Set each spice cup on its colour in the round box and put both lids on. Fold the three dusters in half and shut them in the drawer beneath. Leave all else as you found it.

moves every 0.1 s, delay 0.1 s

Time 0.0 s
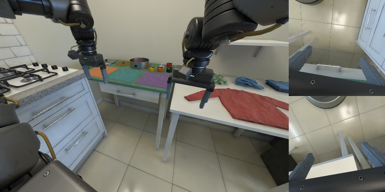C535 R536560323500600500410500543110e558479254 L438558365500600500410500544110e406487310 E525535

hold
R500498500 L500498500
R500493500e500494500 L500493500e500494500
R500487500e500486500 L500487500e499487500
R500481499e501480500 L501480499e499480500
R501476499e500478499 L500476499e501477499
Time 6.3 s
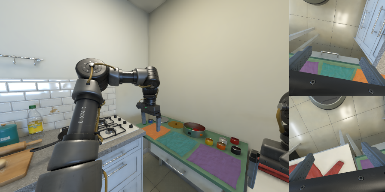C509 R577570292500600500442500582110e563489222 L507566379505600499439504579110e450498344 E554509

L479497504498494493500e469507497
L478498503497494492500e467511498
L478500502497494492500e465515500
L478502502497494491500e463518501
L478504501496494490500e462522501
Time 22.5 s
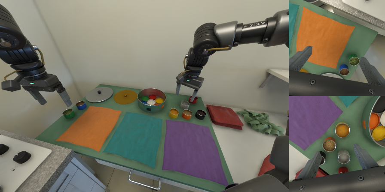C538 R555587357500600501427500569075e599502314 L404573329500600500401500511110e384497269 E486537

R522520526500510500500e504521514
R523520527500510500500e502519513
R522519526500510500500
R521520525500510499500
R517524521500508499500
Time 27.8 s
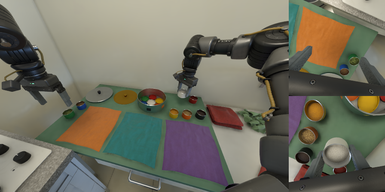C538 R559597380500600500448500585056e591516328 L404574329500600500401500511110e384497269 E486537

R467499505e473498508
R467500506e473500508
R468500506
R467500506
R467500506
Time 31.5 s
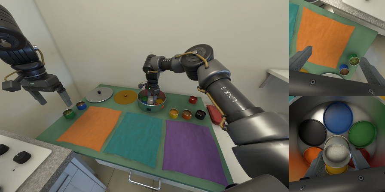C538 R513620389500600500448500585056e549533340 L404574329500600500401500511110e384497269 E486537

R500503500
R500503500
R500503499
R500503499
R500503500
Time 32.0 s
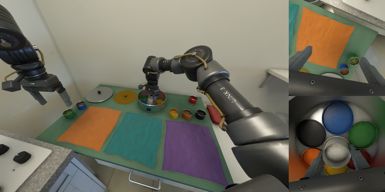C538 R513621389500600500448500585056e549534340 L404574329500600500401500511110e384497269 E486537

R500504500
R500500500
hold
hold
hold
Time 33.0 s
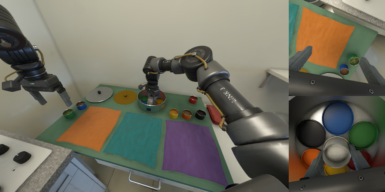C538 R513621389499600500448499586056e549534340 L404574329500600500401500511110e384497269 E486537

hold
hold
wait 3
R500493500
R500486500
R500477499500500499500
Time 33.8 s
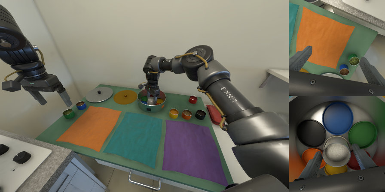C538 R513620389499600500448499585071e549534340 L404574329500600500401500511110e384497269 E486537

R500470499
R502463498
R506460495500501499500
R515469487500503499500
R525482479499505500500
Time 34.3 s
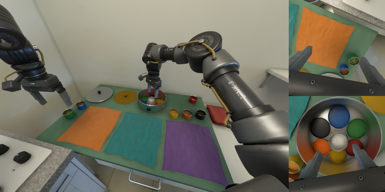C538 R514603388501600501449500586071e549524336 L404574329500600500401500511110e384497269 E486537

R533492473499507500500
R534497472500507500500
R534500471500507500500
R533500471499507500500
R532499472499507500500e542492487
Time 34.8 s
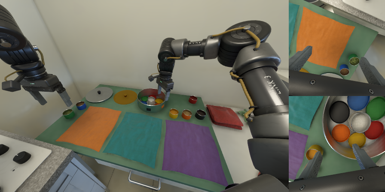C538 R531600374501600501460500591071e572517333 L404574329500600500401500511110e383497269 E486537

R533500472499507500500e540490484
R533503471500507500500e540495484
R531507473500506500500
R522516482499504500500
R511525491499502500500
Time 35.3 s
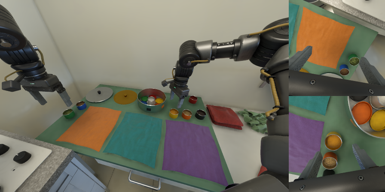C537 R548603359500600500471500596071e596516326 L404573329500600500401500511110e383497270 E486537

R503525498
R500518500
R499509500
hold
R500500499
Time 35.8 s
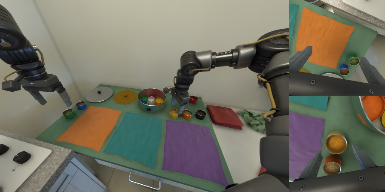C538 R549611358500600500472500596071e597521327 L404574329500600500401500511110e384497269 E486537

hold
R500502500
R500511500
R500521500
R501526500
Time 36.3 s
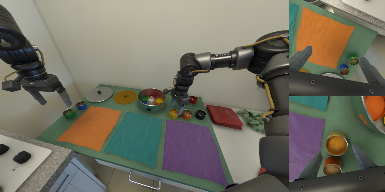C538 R548614358500600500471500596071e597522328 L404574329500600500401500511110e384497269 E486537

R501525500500501501500
R500516500
R500506500
hold
hold
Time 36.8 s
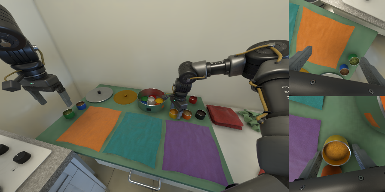C538 R549622358500600500472500596071e597528330 L404574329500600500401500511110e383497269 E486537

R500500500500500500497
hold
hold
R500499499500500500497
hold
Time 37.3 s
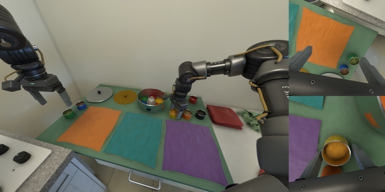C538 R549622358500600500472500596065e598528330 L404574329500600500401500511110e384497269 E486537

R500500500500500500497
hold
R500500500500500500497
hold
R500499500500500500497
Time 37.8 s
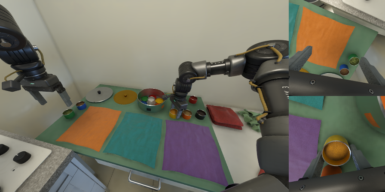C538 R549622358500600500472500596059e598528330 L404574329500600500401500511110e384497269 E486537

hold
R500500500500500500497
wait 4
R500496500
R500490500
R500482500
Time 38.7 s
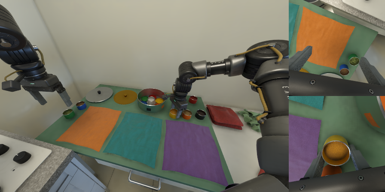C538 R549622358500600500472500596055e598528330 L404574329500600500401500511110e384497269 E486537

R500477500e499482493
R500472500e499480492
R499468500
R498467502
R497469505500499499500
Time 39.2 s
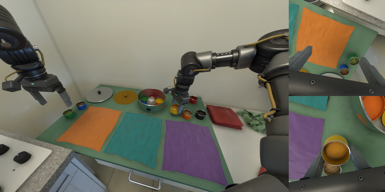C538 R549610358499600500472500596055e598520327 L404574329500600500401500511110e384497269 E486537

R493474513
R489480520
R486489525
R485496528
R485500529
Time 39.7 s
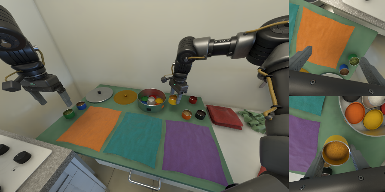C538 R544598366500600500472500596055e590514327 L404574329500600500401500511110e383497269 E486537

R485500530
R485500530
R485500529
R484500529
R485500528
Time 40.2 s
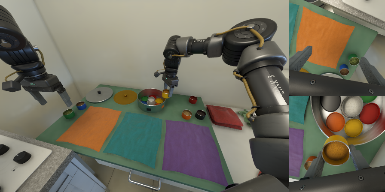C538 R537598381500600499471501596055e573516333 L404574329500600500401500511110e383497269 E486537

R486504527
R488510524
R492517515
R497521507
R500518502
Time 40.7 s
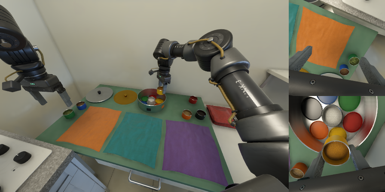C538 R530602394501600499471501596055e556523337 L404574329500600500401500511110e384497269 E486537

R501513500
R500506500
hold
hold
hold
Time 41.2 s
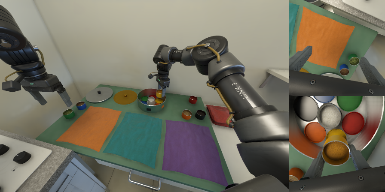C538 R530608394500600500472500596055e557527338 L404574329500600500401500511110e383497269 E486537

R500510499
R500520499
R501526500500501501500
R501523500501501501500
R501514500
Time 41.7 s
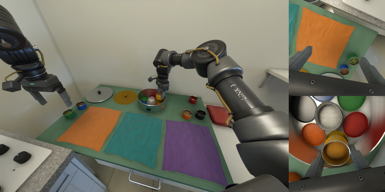C538 R530615394500600500472500596055e558531339 L404574329500600500401500511110e384497269 E486537

R500504499
hold
hold
hold
R501501500
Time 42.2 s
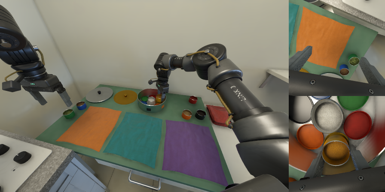C538 R530618394500600501472499596055e560533340 L404574329500600500401500511110e384497269 E486537

R500502500
R500503500
R500503500
R500503500
R500503500
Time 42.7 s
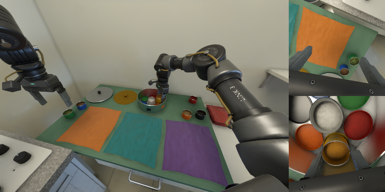C538 R530620394500600501472499596055e560533340 L404574329500600500401500511110e384497269 E486537

R500502500
R500502500
R500503500
R500503500
R500503500499500500500
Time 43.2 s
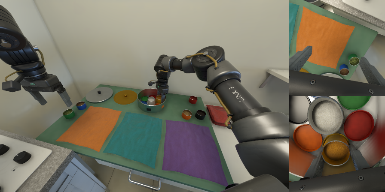C538 R530621394500600501472499596055e560534341 L404574329500600500401500511110e383497269 E486537

R500503500
R500504500
R500500500
hold
hold
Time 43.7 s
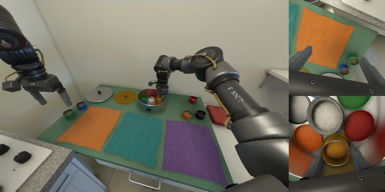C538 R530622394500600500472500596055e559535341 L404574329500600500401500511110e383497269 E486537

hold
hold
hold
R500500499500500500506
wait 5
R500493500
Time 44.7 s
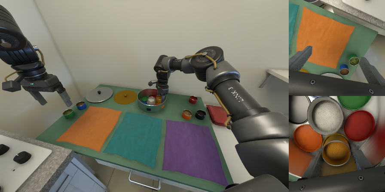C538 R530622394500600500472500596061e559535341 L404574329500600500401500511110e383497269 E486537

R500486500
R500476500
R500470499
R501462499
R502460497500502499500
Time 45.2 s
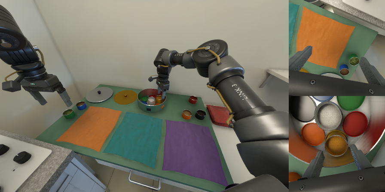C538 R530611394500600500472500596061e559529339 L404574329500600500401500511110e383497269 E486537

R509467491500507499500
R517480483500513500500
R522490479500516500500
R524497478500517500500
R523500478500517500500e537493492
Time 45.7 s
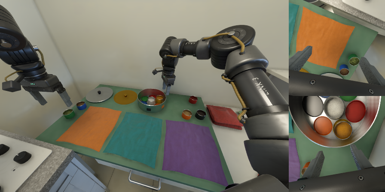C538 R537599387500600500491500600061e567520335 L404574329500600500401500511110e383497269 E486537

R522501477500517500500e535492490
R521500477500517500500
R522501477499517500500
R523501478499517500500
R523501478500517500500e530497487
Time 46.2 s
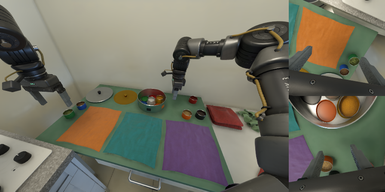C538 R549599375501600500522500598061e587517330 L404574329500600500401500511110e383497269 E486537

R522500478500517500500e528493485
R521500477500517500500e527496485
R522500477500517500500e528501486
R523501478499517500500e528504486
R523501478499517500500e527504486
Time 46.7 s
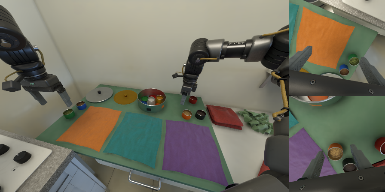C538 R560599363501600501551499586061e602516323 L404574329500600500401500511110e384497269 E486537

R521503479500516500500
R516511483500512500500
R510519489500508500500
R505521495500504500500
R502517499
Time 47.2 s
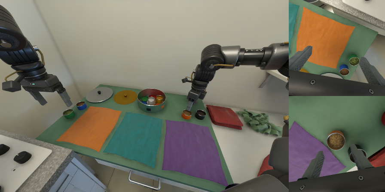C538 R569605355500600501569499573061e614521317 L404574329500600500401500511110e383497270 E486537

R500509500
hold
hold
R500500500
R500501500500500500510
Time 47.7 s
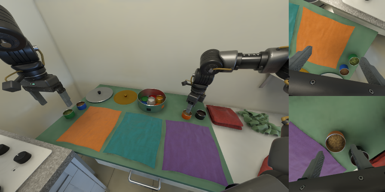C538 R569609355500600501569499572061e615523318 L404574329500600500401500511110e383497269 E486537

R500503500
R500506499
R500511499
R500515499499500500500
R500517500
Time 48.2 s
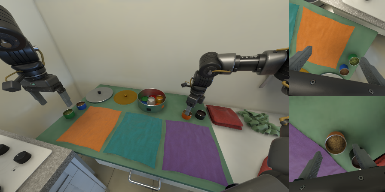C538 R569612355500600500569499572071e615525319 L404574329500600500401500511110e383497269 E486537

R500518500
R500517499
R500516499
R500513499
R500509500e500502501
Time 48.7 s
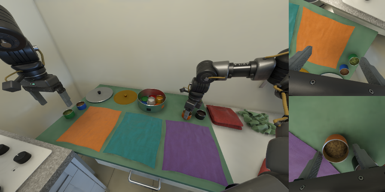C538 R569621355500600500569500572071e615530321 L404574329500600500401500511110e383497269 E486537

Re499499500
hold
R500500499
hold
hold
hold
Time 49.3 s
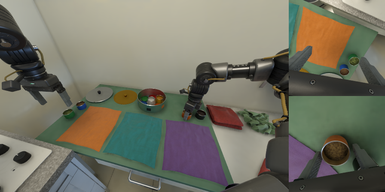C538 R569622354500600500569500572071e614530321 L404574329500600500401500511110e383497269 E486537

R500500500500500500497
hold
hold
R500500500500500500497
hold
R500499500500500500497
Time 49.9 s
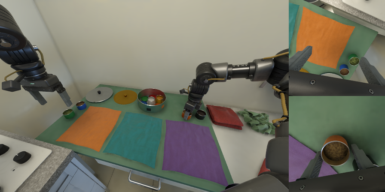C538 R569623354500600500569500572065e614530321 L404574329500600500401500511110e384497269 E486537

hold
R500500500500500500497
hold
R500500500500500500497
hold
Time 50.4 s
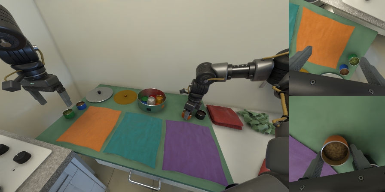C538 R569623354500600500569500572059e614530321 L404574329500600500401500511110e384497269 E486537

R500500500500500500497
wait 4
R500495499
R500490499
R499482500
R499476500
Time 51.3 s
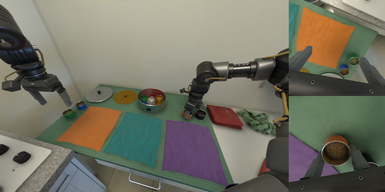C538 R569621354500600499569500572056e614529321 L404574329500600500401500511110e383497269 E486537

R500471500
R500469500
R498468501
R494469503500501500500e494481495
R487473507e486481501
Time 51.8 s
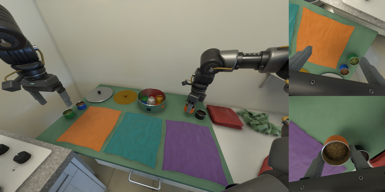C538 R568605355500600500569500572056e614520317 L404574329500600500401500511110e383497269 E486537

R479480511500500500500e478480505
R474489513e472482508
R472495514e470487511
R471498515e470493513
R471500515
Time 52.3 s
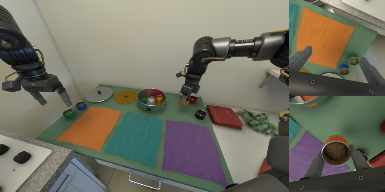C538 R558598360500600500569500572056e603514320 L404574329500600500401500511110e384497269 E486537

R471500515
R471500515
R470499515
R470500514
R471500514
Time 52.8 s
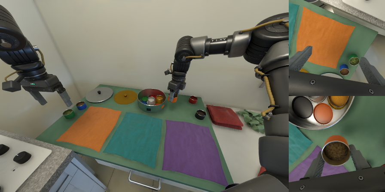C538 R541597369500600499569500572056e584513329 L404574329500600500401500511110e383497269 E486537

R471500515
R472502515
R474506513
R483513509
R492519504
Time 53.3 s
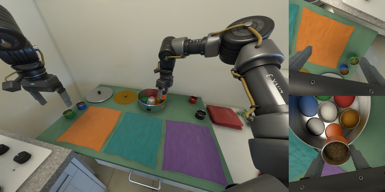C538 R528599376500600499569500572056e571515332 L404574329500600500401500511110e384497269 E486537

R498518501
R500513500
R500506500
hold
hold
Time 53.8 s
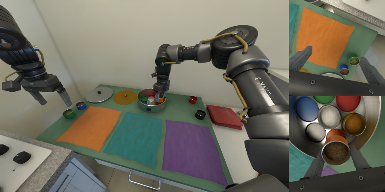C538 R526606377500600500569500572056e569520335 L404574329500600500401500511110e383497269 E486537

hold
R501503499
R501507499
R500513499
R500517500
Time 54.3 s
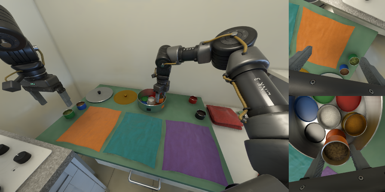C538 R526608377500600500569500572056e569521335 L404574329500600500401500511110e383497269 E486537

R500519499
R501519499
R500515499
R500510500
R500504500
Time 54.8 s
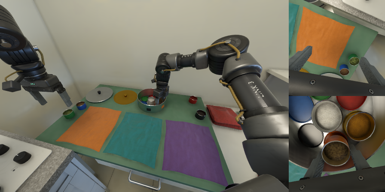C538 R526617376500600500569500572056e569526338 L404574329500600500401500511110e383497269 E486537

hold
hold
hold
R500501500
R500502500
R500503500
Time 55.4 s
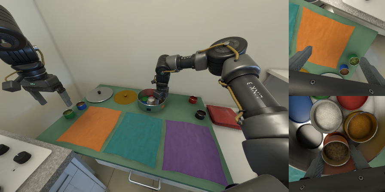C538 R526618377500600500569500572056e570527338 L404574329500600500401500511110e383497269 E486537

R500503500
R500503500
R500502500
R500502499
R500503499
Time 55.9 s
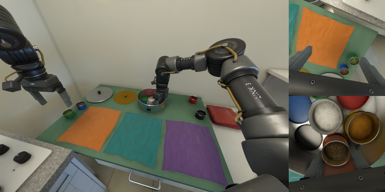C538 R526620377500600500569500572056e569528338 L404574329500600500401500511110e383497269 E486537

R500503500
R499503500
R499503500
R500503500
R500503500
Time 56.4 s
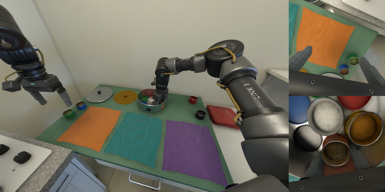C538 R526622377500600500569500572056e569529339 L404574329500600500401500511110e383497269 E486537

R500504500
R500500500
R500500500500500500500
hold
hold
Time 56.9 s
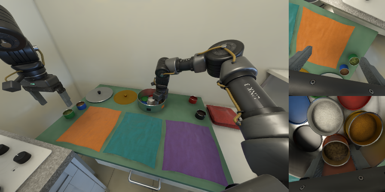C538 R526622377500600500569500572056e569529339 L404574329500600500401500511110e383497269 E486537

hold
hold
R500500500500500500506
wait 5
R501494499
R501486499
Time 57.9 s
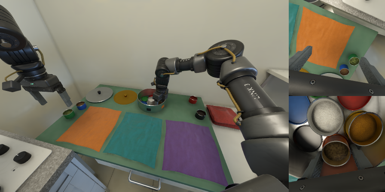C538 R526622377500600500569500572062e569529339 L404574329500600500401500511110e383497269 E486537

R500476500
R500469500
R501463499
R504460498500502500500
R515467494500507500500
